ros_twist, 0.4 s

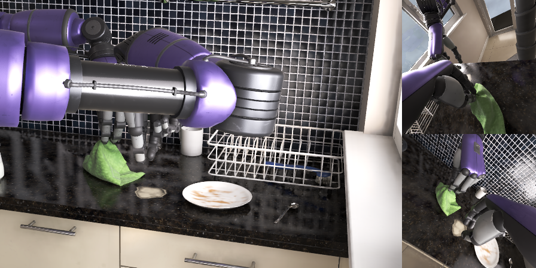R 637 150 136, -1 -1 -100, 68 73 -1, 20, tips 26 59 218, 41 105 219, 11 105 219, -17 70 115, -37 68 104. L 628 376 130, 0 0 -100, -1 100 0, 0, tips 27 -67 218, 41 -89 219, 12 -90 220, -18 -75 98, -39 -73 89. Camera -12 -1170 614, 52 81 -27, 85 -53 4

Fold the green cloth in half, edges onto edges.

right_twist: {linear: {x: 0.000, y: 0.000, z: 0.000}, angular: {x: 0.00, y: 0.00, z: 0.00}}
right_gripper: {position: 0.020}
right_thumb: {thumb_x: 0.000, thumb_y: 0.000, thumb_z: 0.000}
right_index: {index_x: 0.000, index_y: 0.000, index_z: 0.000}
right_middle: {middle_x: 0.000, middle_y: 0.000, middle_z: 0.000}
right_ring: {ring_x: 0.000, ring_y: 0.000, ring_z: 0.000}
right_little: {little_x: 0.000, little_y: 0.000, little_z: 0.000}
left_twist: {linear: {x: -0.162, y: -0.023, z: -0.004}, angular: {x: 0.00, y: 0.00, z: -0.12}}
left_gripper: {position: 0.000}
left_thumb: {thumb_x: 0.000, thumb_y: 0.000, thumb_z: 0.000}
left_index: {index_x: 0.000, index_y: 0.000, index_z: 0.000}
left_middle: {middle_x: 0.000, middle_y: 0.000, middle_z: 0.000}
left_ring: {ring_x: 0.000, ring_y: 0.000, ring_z: 0.000}
left_little: {little_x: 0.000, little_y: 0.000, little_z: 0.000}
